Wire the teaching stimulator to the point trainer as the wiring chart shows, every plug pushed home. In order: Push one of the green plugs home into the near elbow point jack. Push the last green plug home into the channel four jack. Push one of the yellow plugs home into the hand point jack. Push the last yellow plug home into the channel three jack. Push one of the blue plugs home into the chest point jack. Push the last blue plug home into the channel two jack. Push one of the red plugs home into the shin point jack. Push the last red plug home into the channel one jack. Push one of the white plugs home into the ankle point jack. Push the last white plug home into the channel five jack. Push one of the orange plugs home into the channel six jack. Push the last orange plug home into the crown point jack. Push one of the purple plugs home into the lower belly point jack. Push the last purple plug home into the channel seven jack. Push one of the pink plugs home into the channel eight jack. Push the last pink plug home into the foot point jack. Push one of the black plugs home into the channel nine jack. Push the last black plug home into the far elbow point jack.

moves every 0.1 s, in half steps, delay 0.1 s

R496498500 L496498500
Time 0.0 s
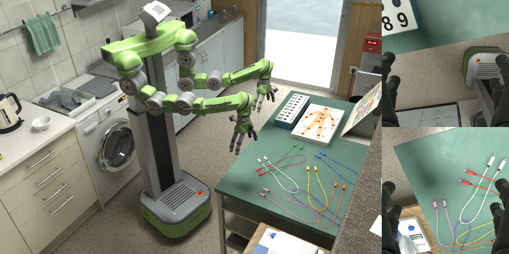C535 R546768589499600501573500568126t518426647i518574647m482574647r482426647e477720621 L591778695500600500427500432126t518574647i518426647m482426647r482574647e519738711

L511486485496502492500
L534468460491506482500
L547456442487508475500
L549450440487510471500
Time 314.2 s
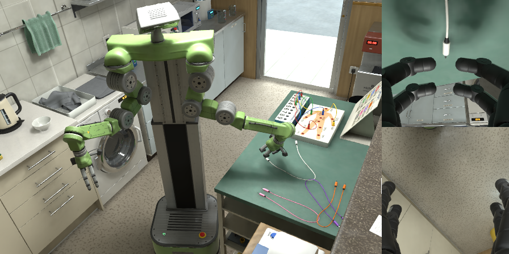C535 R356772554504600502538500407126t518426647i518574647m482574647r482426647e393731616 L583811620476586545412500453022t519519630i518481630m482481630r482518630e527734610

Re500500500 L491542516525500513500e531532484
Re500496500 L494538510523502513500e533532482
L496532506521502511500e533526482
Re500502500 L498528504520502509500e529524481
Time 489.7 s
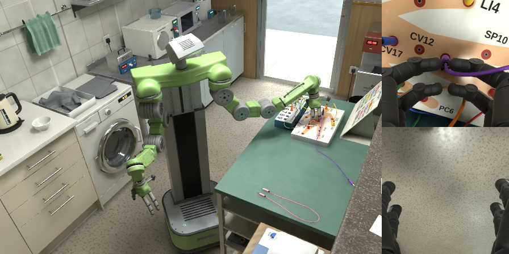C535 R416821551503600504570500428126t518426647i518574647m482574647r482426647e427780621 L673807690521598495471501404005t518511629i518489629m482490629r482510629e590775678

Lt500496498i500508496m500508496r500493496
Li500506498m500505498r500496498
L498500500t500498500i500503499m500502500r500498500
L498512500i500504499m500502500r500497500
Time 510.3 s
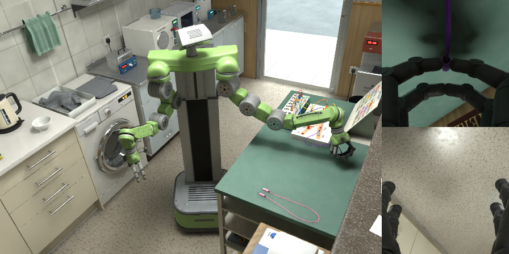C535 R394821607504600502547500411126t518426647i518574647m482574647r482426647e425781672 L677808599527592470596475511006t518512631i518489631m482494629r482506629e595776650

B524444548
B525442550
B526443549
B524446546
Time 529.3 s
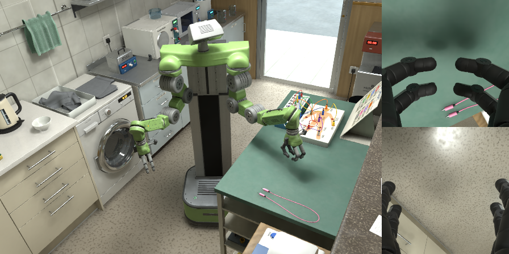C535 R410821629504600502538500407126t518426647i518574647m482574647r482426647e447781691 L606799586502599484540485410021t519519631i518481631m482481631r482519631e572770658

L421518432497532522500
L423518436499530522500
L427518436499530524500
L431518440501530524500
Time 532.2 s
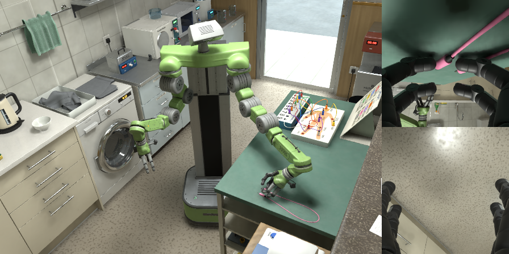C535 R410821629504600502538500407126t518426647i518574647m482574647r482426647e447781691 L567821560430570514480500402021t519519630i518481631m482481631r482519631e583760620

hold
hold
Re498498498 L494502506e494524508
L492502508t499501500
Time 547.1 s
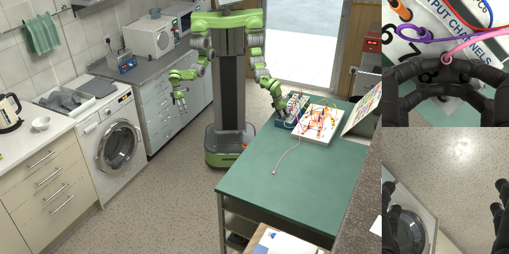C535 R457821776504600502538500407126t518426647i518574647m482574647r482426647e494780837 L626809703534594506519500402006t518511630i518490630m482494629r482506629e603770773

hold
hold
hold
hold
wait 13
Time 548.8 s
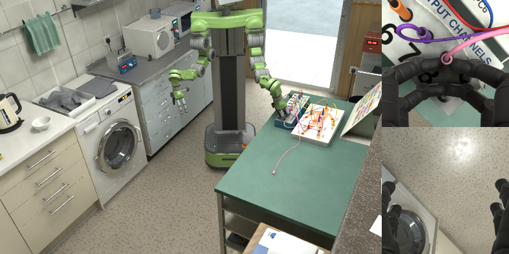C535 R457821776504600502538500407126t518426647i518574647m482574647r482426647e494780837 L626809703534594506519500402005t518511630i518490630m482494629r482506629e603770773

hold
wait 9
L502500502t500487491i500520487m500518487r500482487
L502496502500498502500t500494496i500510495m500509495r500491495
L504486502500498508500t500501500i500501500m500501500r500499500
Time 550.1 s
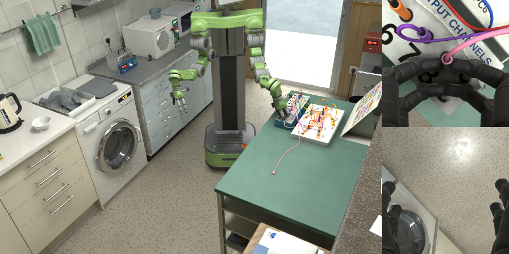C535 R457821776504600502538500407126t518426647i518574647m482574647r482426647e494780837 L626808703533594507519500402005t518511630i518490630m482494629r482506629e603770773

L508474502497500514500i500499500m500499500r500501500
L510466502495500516500t500502500i500498500m500498500r500502500
L508470504495500516500t500503500i500497500m500498500r500502500
L504482504498500510500t500504500i500496500m500496500r500504500
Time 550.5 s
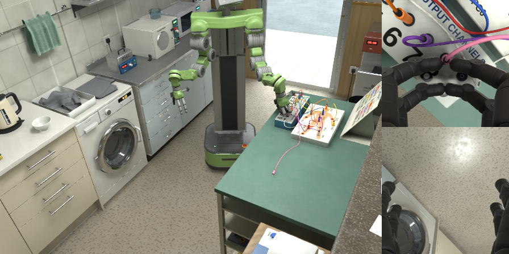C535 R457821776504600502538500407126t518426647i518574647m482574647r482426647e494780837 L627803703522597504519500402009t518513631i518488631m482492630r482508630e607765773

L502494502t500504500i500496500m500493500r500508500
Lt500502500
Lt500495500i500504500m500501501r500499501
Lt500495499i500504498m500504499r500496499
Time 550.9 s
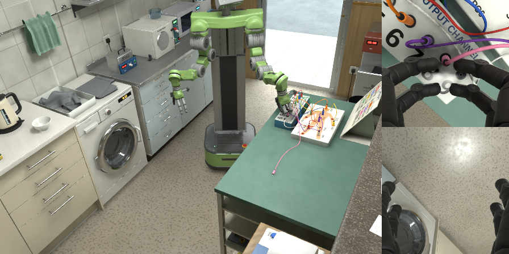C535 R457821775504600502538500407126t518426647i518574647m482574647r482426647e494780837 L628802703521598504520500402014t518515631i518485631m482486630r482514630e607765773

Lt500492496i500511494m500512495r500488495
Lt500499500i500501500m500501500r500499500
Lt500496498i500507497m500506497r500494497
Lt500493497i500511495m500509495r500491495
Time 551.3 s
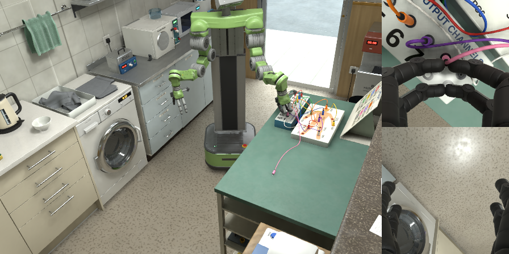C535 R457821776504600502538500407126t518426647i518574647m482574647r482426647e494780837 L628802703521598504520500402003t518510629i518491629m482493629r482508629e607765773

L500502502
L500512504i500509496m500507497r500493497
L500524504t500495498i500507497m500505498r500495498
L500536506t500497499i500505498m500503499r500497499
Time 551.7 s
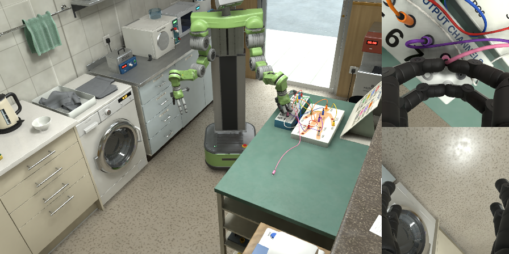C535 R457821776504600502538500407126t518426647i518574647m482574647r482426647e494780837 L628803703521598503520499402003t518510629i518491629m482494628r482506628e607766773

L500540506t500497500i500504499m500501500r500499500
L500538504t500498501i500504500
L504530504t500497501i500506500m500503499r500497499
Lt500495501i500508499m500505497r500494497e504488508
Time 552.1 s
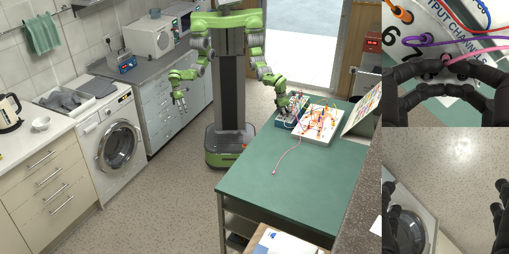C535 R457821776504600502538500407126t518426647i518574647m482574647r482426647e494780837 L627805703522597503520498402003t518510627i518490627m482494629r482507629e607768774

Lt500495500i500509498m500506496e504486508
hold
L504526506t500496500i500507499m500504498r500496498
L504516506t500499500i500503500m500502499r500499499
L506504506t500501500i500500501m500499500r500501500
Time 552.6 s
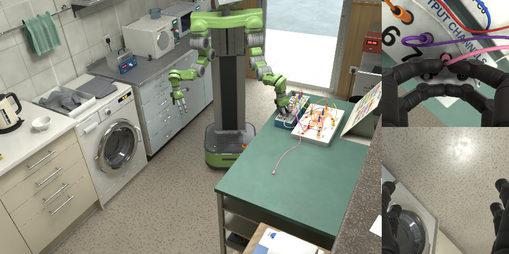C535 R457821776504600502538500407126t518426647i518574647m482574647r482426647e494780837 L627805703522597503519499402003t518510627i518490627m482494629r482506629e607767774

L506492504502500504500t500501500i500498500r500501500
L504480504i500499500
L502464502496494504500i500498500m500499500
L498456502490486505500t500505501i500495501m500493500r500506500
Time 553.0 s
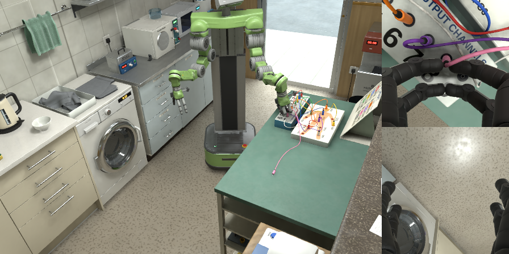C535 R457821775504600502538501407126t518426647i518574647m482574647r482426647e494780837 L628803703520598504520500402005t518511627i518489628m482493629r482507629e607763774

L494460502486480507500t500507502i500492502m500490501r500511501
L492468504484476509500t500507502m500490501
L488476505483476511500t500504502i500496502m500494501r500507501
L484480509483476511500
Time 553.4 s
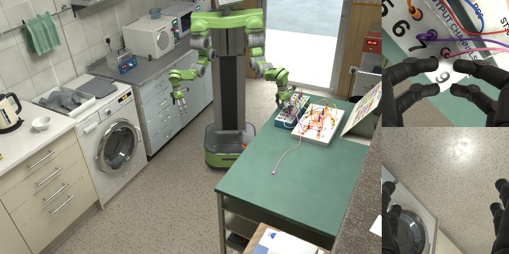C535 R457821776504600502538500407126t518426647i518574647m482574647r482426647e494780837 L626795703514599496535491407019t518518629i518483629m482483630r482517630e608761778

L475482515483474513500i500499501
L465486520483474513500
L452490530487478511500
L446492533490482509500
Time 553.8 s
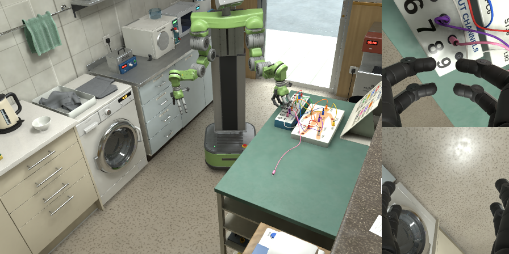C535 R457821776504600502538500407126t518426647i518574647m482574647r482426647e494780837 L619792706507599485553483417021t518519630i518481630m482482630r482519630e606763786

L465494522494490508500
L488498509
hold
hold
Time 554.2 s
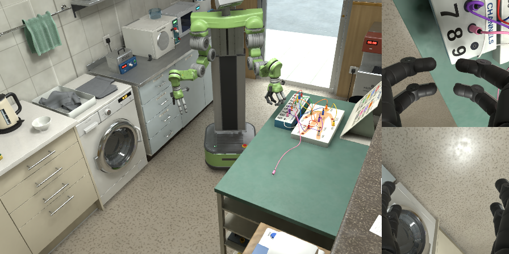C535 R457821776504600502538500407126t518426647i518574647m482574647r482426647e494780837 L613791710504598481559482422021t518519630i518481630m482482630r482519630e605764790

hold
hold
B502499500
B508496500
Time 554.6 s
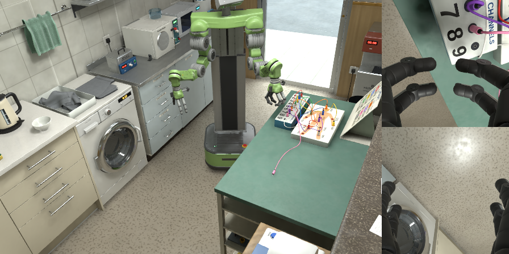C535 R457821776504600502538500407126t518426647i518574647m482574647r482426647e494780837 L613791710504598482559483421021t518519630i518481630m482482630r482519630e605764790

B516491500
B524486500
B531483499
B538479499
